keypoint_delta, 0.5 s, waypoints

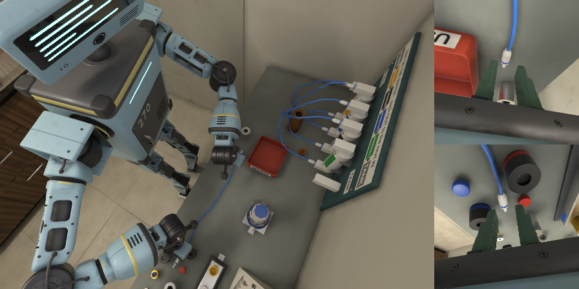R -254 873 -39, -15 90 -40, 85 -9 -52, 26. L -11 877 367, 22 90 37, -85 0 52, 26. Base. Camera 935, -10 89 44, 99 12 0

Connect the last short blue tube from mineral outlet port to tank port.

R491545484496500503494500499 L512544518499499500500499502 B500500500
